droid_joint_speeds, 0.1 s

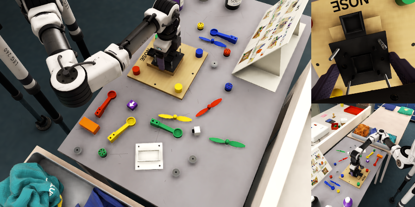R joints 43 92 -92 126 90 -87 -97, 608 133 55, 0 0 -100, 0 100 0, 90. Torso joints 538. Base. Camera 939 -442 896, -29 40 -87, 87 48 -7

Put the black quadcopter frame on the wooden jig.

[0.00, -0.04, -0.06, 0.00, -0.07, 0.03, 0.00, 0.26, 0.000, 0.000, 0.000, 0.00]
